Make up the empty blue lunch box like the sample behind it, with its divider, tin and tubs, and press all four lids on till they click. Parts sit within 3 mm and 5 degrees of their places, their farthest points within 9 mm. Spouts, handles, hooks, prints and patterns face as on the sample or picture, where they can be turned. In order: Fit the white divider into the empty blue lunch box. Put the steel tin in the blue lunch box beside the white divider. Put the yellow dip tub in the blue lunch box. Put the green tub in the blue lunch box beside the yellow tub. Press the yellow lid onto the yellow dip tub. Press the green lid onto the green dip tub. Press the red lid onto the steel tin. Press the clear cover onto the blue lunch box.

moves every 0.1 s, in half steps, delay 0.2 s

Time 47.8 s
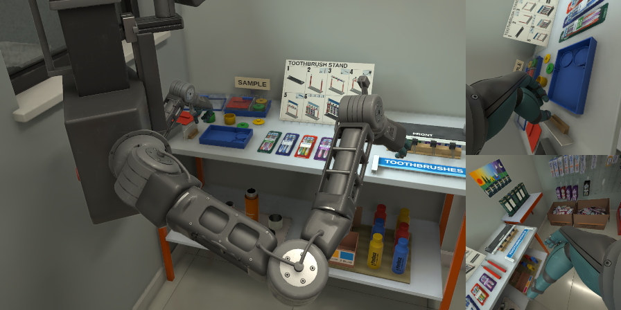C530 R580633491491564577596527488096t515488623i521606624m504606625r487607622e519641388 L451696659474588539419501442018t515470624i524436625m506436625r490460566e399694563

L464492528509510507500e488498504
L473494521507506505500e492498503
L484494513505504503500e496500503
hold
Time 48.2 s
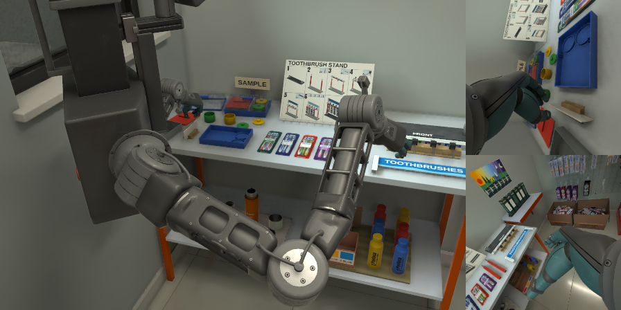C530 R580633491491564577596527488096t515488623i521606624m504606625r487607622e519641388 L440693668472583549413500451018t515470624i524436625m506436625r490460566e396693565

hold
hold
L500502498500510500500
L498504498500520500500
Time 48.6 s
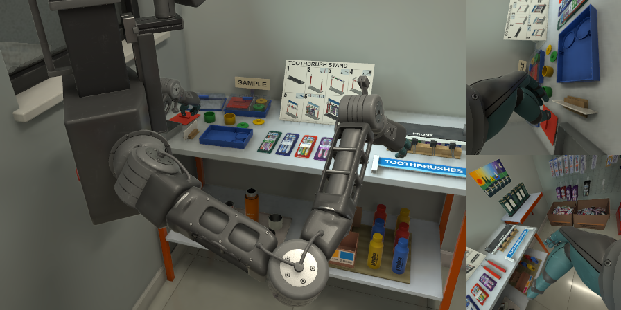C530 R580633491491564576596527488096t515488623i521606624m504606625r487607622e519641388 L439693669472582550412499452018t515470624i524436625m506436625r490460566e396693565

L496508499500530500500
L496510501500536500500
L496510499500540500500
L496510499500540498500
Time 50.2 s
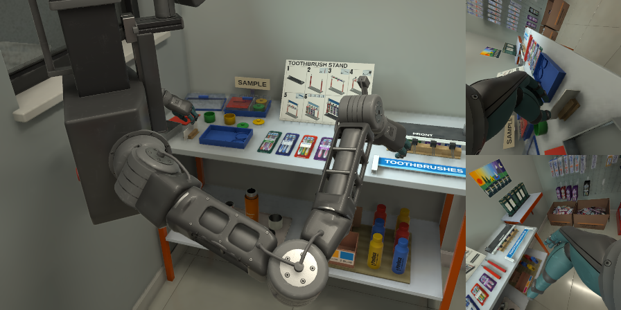C530 R580633491491564577596527488096t515488623i521606624m504606625r487607622e519641388 L439701669521582554407499536018t515470624i524436625m506436625r490460566e378684575

L502512500
L504524499
L504532499498500498500
L502530500
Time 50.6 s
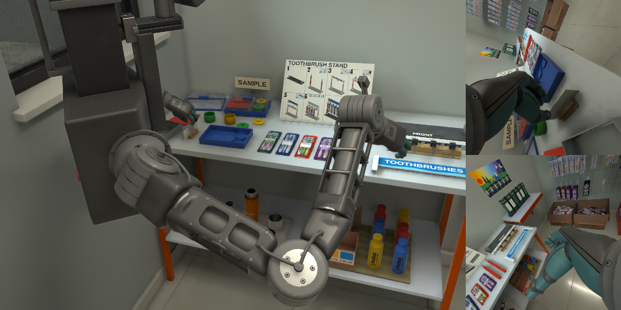C530 R580633491491564577596527488096t515488623i521606624m504606625r487607622e519641388 L439703669521582554407499537018t515470624i524436625m506436625r490460566e378684575

L500528500500502500500
L500526500
L500516500
L500506500
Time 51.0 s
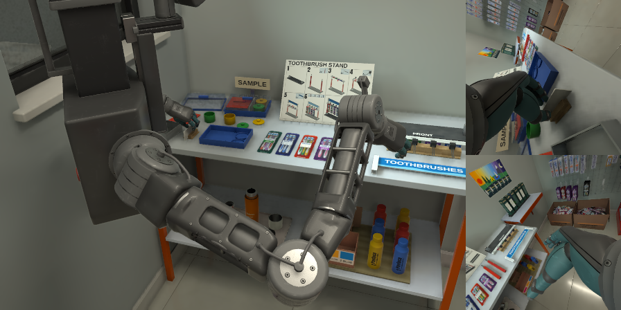C530 R580633491491564577596527488096t515488623i521606624m504606625r487607622e519641388 L439709669522582553407500538018t515470624i524436625m506436625r490460566e379685574

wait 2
Lt500495500i500504500m500505500
hold
Lt500495500i500504500m500505500
Lt500495500i500504500m500505500
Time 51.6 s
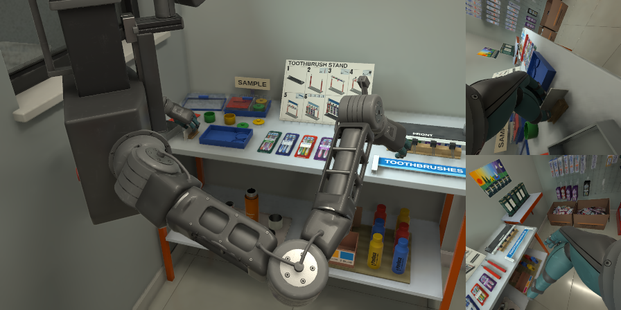C530 R580633491491564577596527488096t515488623i521606624m504606625r487607622e519641388 L440710669522582553407500538016t515469624i524437625m506437625r490460566e379685574

Lt500496500i500504500m500505500
Lt500495500i500505500m500505500
Lt500495500i500505500m500505500
Lt500500499i500505500m500501500
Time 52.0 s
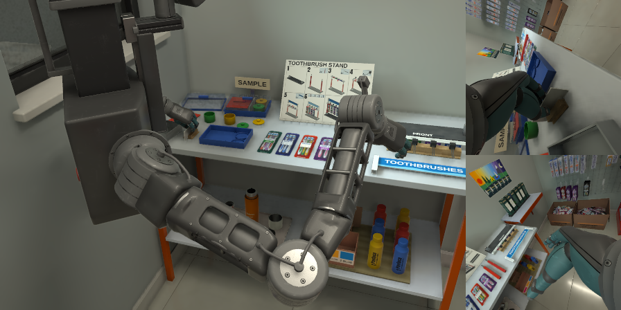C530 R580633491491564577596527488096t515488623i521606624m504606625r487607622e519641388 L440710669522582553407500538003t515462624i524443625m506445625r490460566e379685574

Lt500496499i500501500m500502499
L500502500t501491497i499502499m499504498r500500498
Lt501488496i499502498m499505497r500500497
Lr500500497
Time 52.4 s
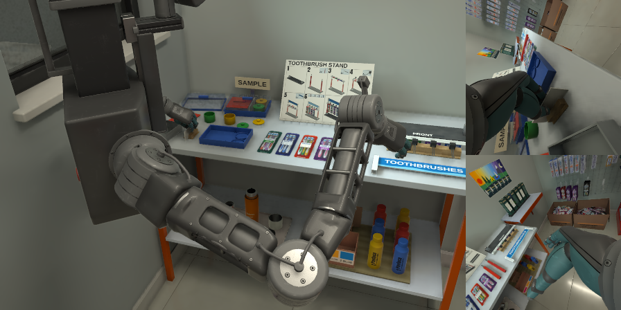C530 R580633491491564577596527488096t515488623i521606624m504606625r487607622e519641388 L440710669522582553407500538000t515462625i524446626m507447626r490460566e379685574

L500492500t501490497i499504498r500500497
L500476500r500500497
L506458499m500506498r500500497
L517446495
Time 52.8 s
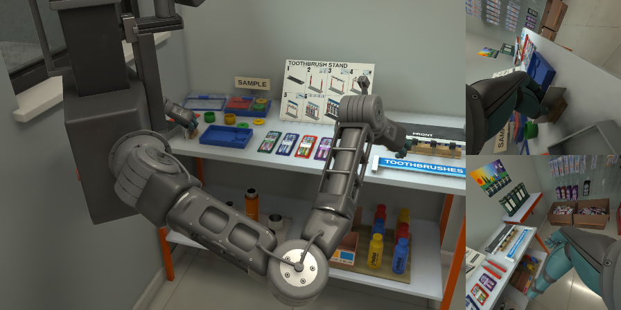C530 R580633491491564576596527488096t515488623i521606624m504606625r487607622e519641388 L440709669522582553407500538000t515460624i524445625m506447625r490460562e379685574

L540450487500498498500r500499497
L571468476499496496500e527510502
L592484468497496496500e538516498
L602492465497496496500r500499498
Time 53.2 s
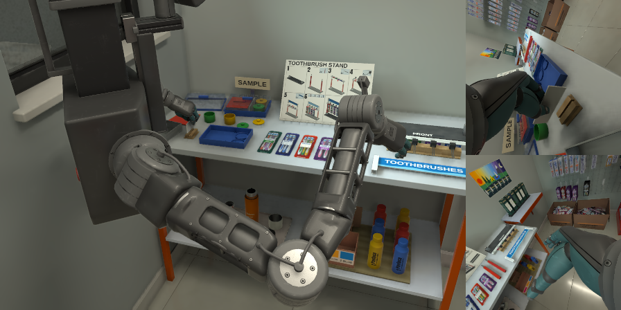C530 R580633491491564577596527488096t515488623i521606624m504606625r487607622e519641388 L443701668521582553407500537000t515460624i524445625m507447626r490459559e379684576

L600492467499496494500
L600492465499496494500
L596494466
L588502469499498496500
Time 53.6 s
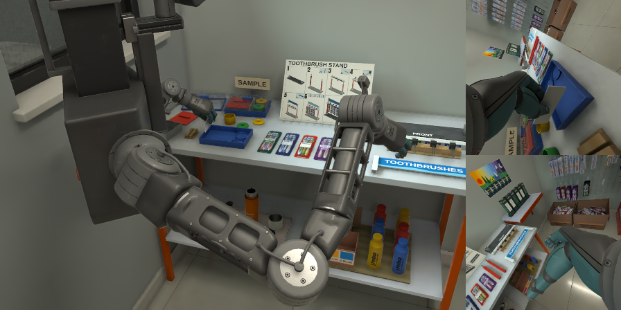C530 R580633491491564576596527488096t515488623i521606624m504606625r487607622e519641388 L463698662522582553406503534000t515460624i524445625m507447626r490458556e387687576

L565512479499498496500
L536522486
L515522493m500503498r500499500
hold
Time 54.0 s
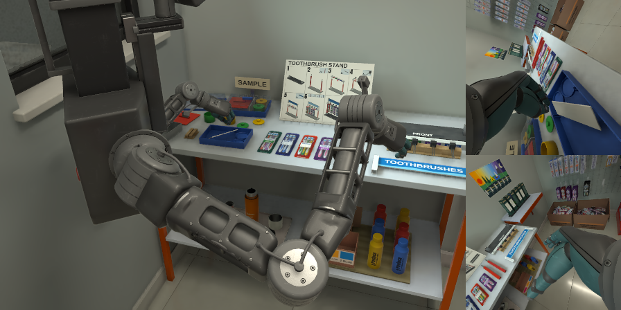C530 R580633491491564576596527488096t515488623i521606624m504606625r487607622e519641388 L482699655523582553405506532000t515457624i523447624m506449625r490458556e395689576

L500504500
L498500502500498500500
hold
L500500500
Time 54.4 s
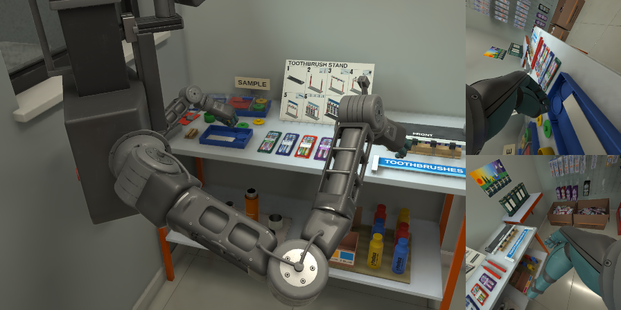C530 R580633491491564577596527488096t515488623i521606624m504606625r487607622e519641388 L483701655523582553405506532000t515457624i523447624m507449625r490457556e395689575

Lt500498499i500501500m499501499r500500501
Lt500499500i500498501m499502499
Lt499511503i502486504m499507493
Lt500525504i499471504m499514475r500501503
Lt498543501i494462501m499510461r500501505
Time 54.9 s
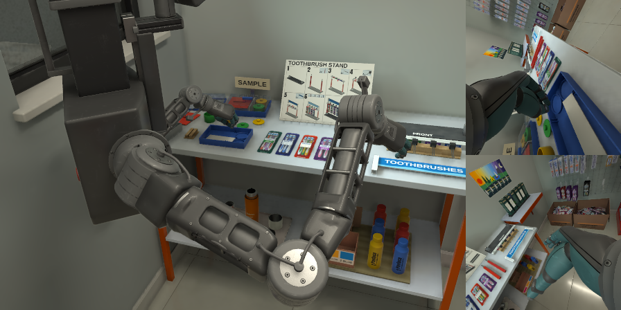C530 R580633491491564577596527488096t515488623i521606624m504606625r487607622e519641388 L483701655523582553405506531000t515460625i524443626m506450623r490457557e395689575

Lt501535499i493466497m501500462r500501505
Lt500530495i495476495m501496479r500501505
Li496488496r500501504
Lm500498496r500501503
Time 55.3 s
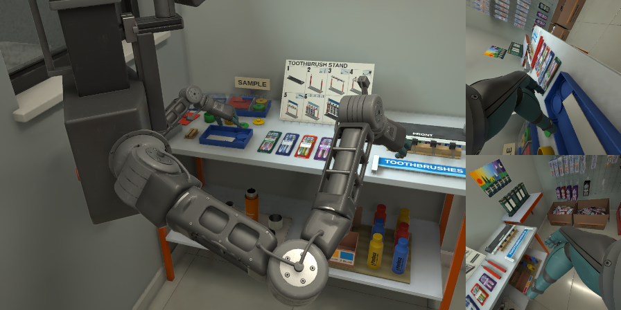C530 R580633491491564577596527488096t515488623i521606624m504606625r487607622e519641388 L483701655523582553405506531053t515499626i518403627m506459580r490458562e395689575

Lr500501502
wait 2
Lt501494502i500503501
Lt501484501i500512501
Lt500484499
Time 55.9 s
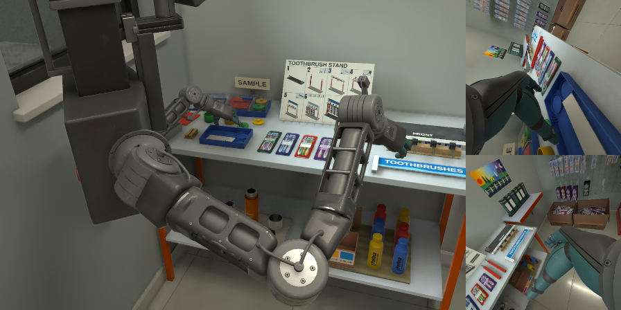C530 R580633491491564577596527488096t515488623i521606624m504606625r487607622e519641388 L483701655523582553405506531069t515512623i515398625m506456574r490460566e395689575

Lt500489496i500509496
Lt500492491i500508489
Lt501489484i501511482
Lt500493489i501509486
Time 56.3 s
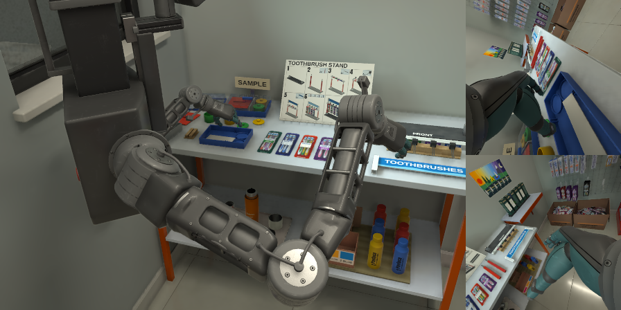C530 R580633491491564577596527488096t515488623i521606624m504606625r487607622e519641388 L483701655523582553405506531046t515495623i515411625m506456574r490460566e395689575

Lt500496492i500503493
Lt499499499i499499501
Lt500495498i500503499m500500498r500500498
Lt499500500i500500499m501500500r500499500
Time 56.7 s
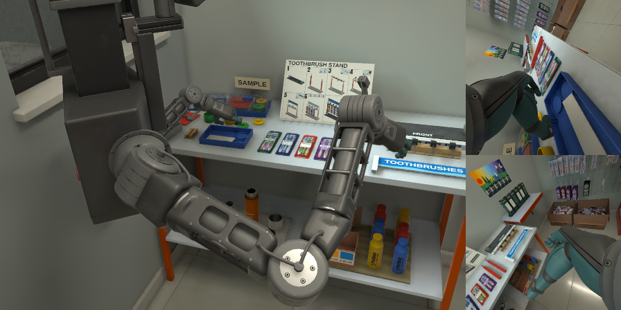C530 R580633491491564577596527488096t515488623i521606624m504606625r487607622e519641388 L483701655523582553405506531030t516485608i516423608m506456574r490460566e395689575

Lt500499500i500502499m500500499r500500499
Lt500501499i500499500m500500501r500500501
L498500500496494499500
L496500501491486497500e514508486
L494500501489476496500
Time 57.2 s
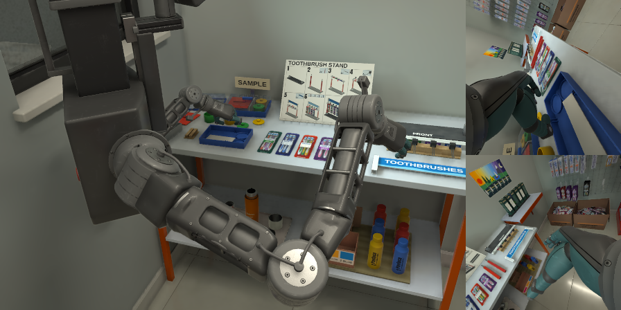C530 R580633491491564577596527488096t515488623i521606624m504606625r487607622e519641388 L483701655523582553405507531028t516483607i516424608m506456574r490460566e395690575

L494500501487468496500
L492500501485466494500
L492498501483466495500
L492500501483464495500
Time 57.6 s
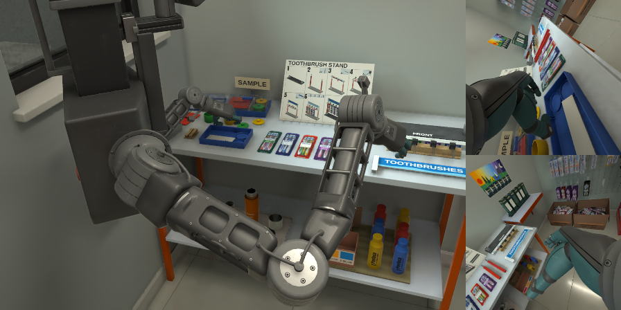C530 R580633491491564576596527488096t515488623i521606624m504606625r487607622e519641388 L481702655517585550402511515028t516483607i516423608m506456574r490460566e398691571

L492500503485464496500
L492500503485464496500e512506488
L490502504483466495500e503502495
L490502502483466495500e503502495
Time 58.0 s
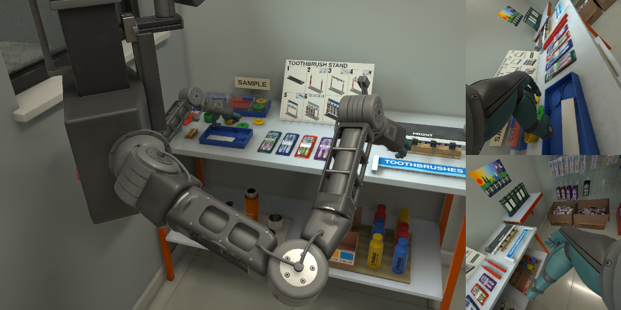C530 R580633491491564576596527488096t515488623i521606624m504606625r487607622e519641388 L479702655509590543402515489028t516483607i516423608m506456574r490460566e403693567

L492502501483466495500e498500500
L494502501485466496500e502500500
L490502504485464496500
L490502504485464494500e510502498
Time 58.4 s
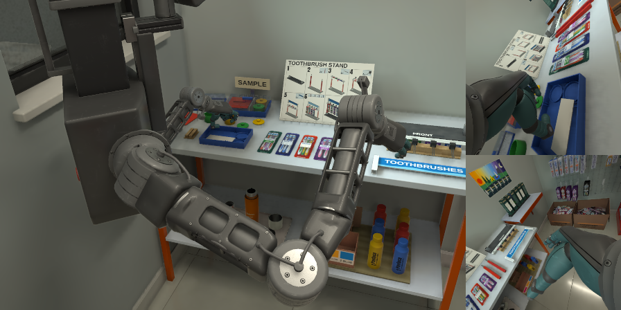C530 R580633491491564576596527488096t515488623i521606624m504606625r487607622e519641388 L477702655503594533408515463028t516483607i516423608m506456574r490460566e404694566

L492504501483466495500e503500506
L488504504483466497500e505498507
L488504504483464495500e502496510
L492506503485464494500e503498508
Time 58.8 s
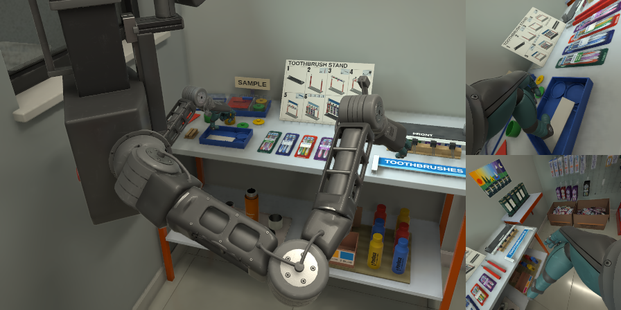C530 R580633491491564576596527488096t515488623i521606624m504606625r487607622e519641388 L475703655499597522421513440028t516483607i516423608m506456574r490460566e405694566

L490508504485466496500
L490508504483466495500
L490510502483466495500e520500499
L492516501487472496500e503498504
